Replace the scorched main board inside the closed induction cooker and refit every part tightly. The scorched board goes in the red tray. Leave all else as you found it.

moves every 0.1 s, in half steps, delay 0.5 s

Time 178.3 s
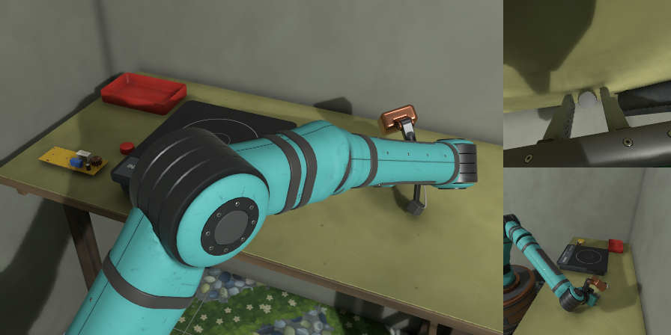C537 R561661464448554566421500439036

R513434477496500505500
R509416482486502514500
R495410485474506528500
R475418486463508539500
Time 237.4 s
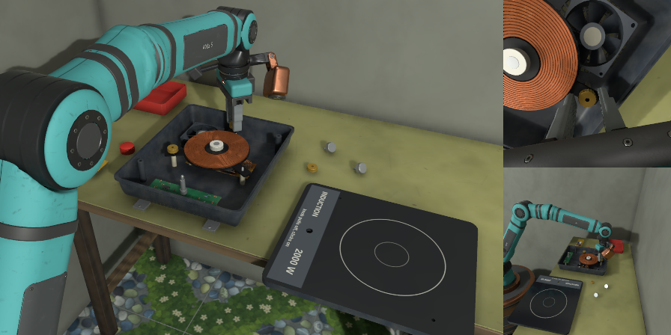C537 R491651492500600500483500599031

R501496498500542500500
hold
R501496498500494500500
R501496498500454500500
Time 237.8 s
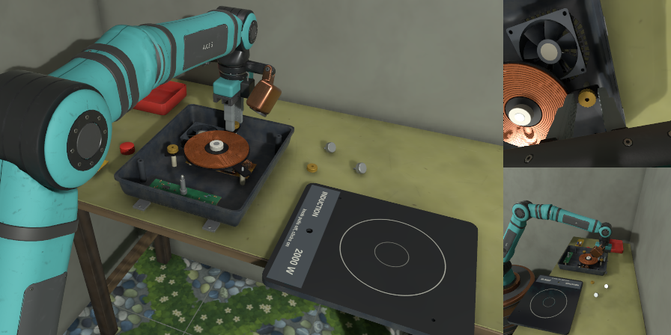C537 R491651492500600500560500580023

R501496498500410500500
R501496498500380500500
R501496498500370500500
R501496498500368500500
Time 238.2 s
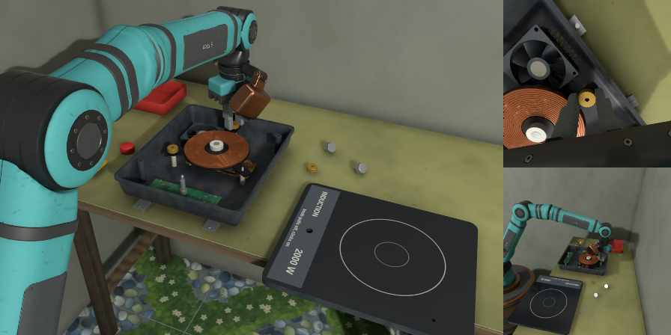C537 R491651492500600500573500568023

R501496498500368500500
R501496498500368500500
R501496498500368500500
R501496498500368500500
